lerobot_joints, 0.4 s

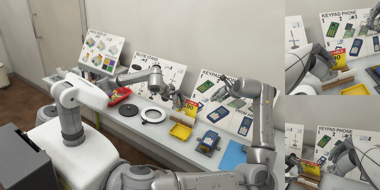R joints 64 61 -19 80 -97 78 -143, 704 -256 216, 5 55 -83, 100 -1 5, 15, tips 16 35 134, 25 66 135, 7 67 135, -11 43 71. L joints 80 32 -47 92 -128 76 -98, 672 -103 109, 10 -50 -86, -100 -5 -8, 15, tips 16 -35 134, 26 -66 136, 7 -66 135, -11 -43 71. Torso joints 536. Base. Camera -177 -422 705, 70 49 -52, 60 -80 5
{"right_j1.pos": 64.2, "right_j2.pos": 61.3, "right_j3.pos": -19.1, "right_j4.pos": 80.0, "right_j5.pos": -96.9, "right_j6.pos": 78.2, "right_j7.pos": -143.4, "right_grip.pos": 15, "right_thumb_x.pos": 15.9, "right_thumb_y.pos": 34.8, "right_thumb_z.pos": 134.2, "right_index_x.pos": 25.5, "right_index_y.pos": 65.9, "right_index_z.pos": 135.2, "right_middle_x.pos": 7.2, "right_middle_y.pos": 66.6, "right_middle_z.pos": 135.1, "right_ring_x.pos": -10.6, "right_ring_y.pos": 43.4, "right_ring_z.pos": 71.4, "left_j1.pos": 80.3, "left_j2.pos": 31.9, "left_j3.pos": -46.7, "left_j4.pos": 91.7, "left_j5.pos": -128.4, "left_j6.pos": 76.0, "left_j7.pos": -98.5, "left_grip.pos": 14, "left_thumb_x.pos": 16.1, "left_thumb_y.pos": -35.3, "left_thumb_z.pos": 134.0, "left_index_x.pos": 26.2, "left_index_y.pos": -66.3, "left_index_z.pos": 135.9, "left_middle_x.pos": 6.8, "left_middle_y.pos": -66.3, "left_middle_z.pos": 134.9, "left_ring_x.pos": -10.7, "left_ring_y.pos": -43.3, "left_ring_z.pos": 71.0, "t1.pos": 535.7, "forward.pos": 0.0, "left.pos": 0.0, "turn_left.pos": 0.0}

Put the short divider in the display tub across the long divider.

{"right_j1.pos": 64.1, "right_j2.pos": 61.3, "right_j3.pos": -19.1, "right_j4.pos": 80.1, "right_j5.pos": -96.9, "right_j6.pos": 78.2, "right_j7.pos": -143.4, "right_grip.pos": 15, "right_thumb_x.pos": 16.0, "right_thumb_y.pos": 34.6, "right_thumb_z.pos": 134.4, "right_index_x.pos": 25.6, "right_index_y.pos": 65.7, "right_index_z.pos": 135.2, "right_middle_x.pos": 7.4, "right_middle_y.pos": 66.2, "right_middle_z.pos": 135.3, "right_ring_x.pos": -10.6, "right_ring_y.pos": 43.1, "right_ring_z.pos": 71.6, "left_j1.pos": 77.8, "left_j2.pos": 30.0, "left_j3.pos": -47.9, "left_j4.pos": 92.2, "left_j5.pos": -132.2, "left_j6.pos": 74.6, "left_j7.pos": -97.3, "left_grip.pos": 14, "left_thumb_x.pos": 16.2, "left_thumb_y.pos": -35.4, "left_thumb_z.pos": 134.0, "left_index_x.pos": 26.2, "left_index_y.pos": -66.3, "left_index_z.pos": 135.9, "left_middle_x.pos": 6.8, "left_middle_y.pos": -66.3, "left_middle_z.pos": 134.9, "left_ring_x.pos": -10.7, "left_ring_y.pos": -43.5, "left_ring_z.pos": 70.6, "t1.pos": 536.5, "forward.pos": 0.0, "left.pos": -0.2, "turn_left.pos": 0.0}
